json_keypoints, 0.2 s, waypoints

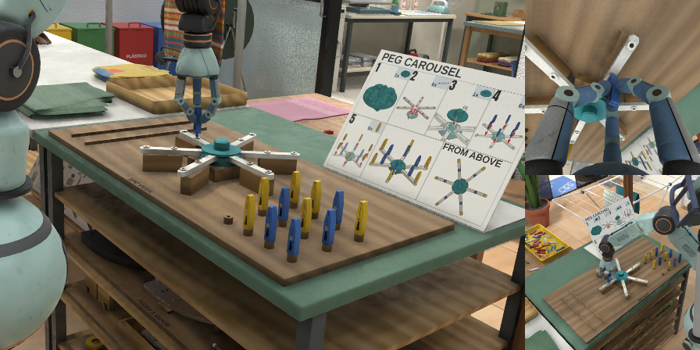R 496 235 951, 5 0 -100, 100 -5 5, 11, tips 0 -11 146, 13 7 147, -13 7 147. Base. Camera -295 -907 1302, 62 71 -32, 77 -63 8
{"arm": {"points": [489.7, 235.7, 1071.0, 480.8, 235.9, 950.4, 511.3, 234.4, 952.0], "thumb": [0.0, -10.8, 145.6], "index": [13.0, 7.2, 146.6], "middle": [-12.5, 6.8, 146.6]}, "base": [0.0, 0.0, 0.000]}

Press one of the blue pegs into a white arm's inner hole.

{"arm": {"points": [489.5, 235.3, 1075.0, 485.8, 235.3, 954.7, 505.8, 234.2, 955.7], "thumb": [0.0, -6.9, 143.6], "index": [-2.7, 2.9, 138.7], "middle": [3.5, 3.7, 138.6]}, "base": [0.1, -0.5, 0.000]}
